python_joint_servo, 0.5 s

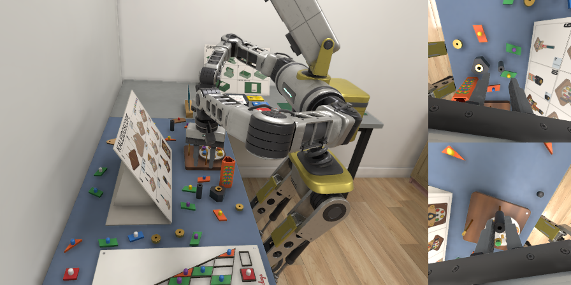R joints 104 56 -111 127 -90 78 -53, 345 -204 116, 0 0 -100, -85 -53 0, 18. L joints 103 37 -102 115 -83 81 -27, 380 114 152, 0 0 -100, 97 -22 0, 35. Torso joints 375. Base. Camera 489 899 675, -15 -86 -49, -99 12 9
right.servo_j([1.809, 0.986, -1.936, 2.219, -1.566, 1.361, -0.917])
right.gripper.move(0.018)
left.servo_j([1.796, 0.652, -1.788, 2.011, -1.441, 1.421, -0.466])
left.gripper.move(0.035)
torso.move(0.375)
base.move(0.000, 0.000, 0.000)

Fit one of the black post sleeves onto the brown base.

right.servo_j([1.734, 0.971, -1.970, 2.202, -1.654, 1.304, -0.911])
right.gripper.move(0.015)
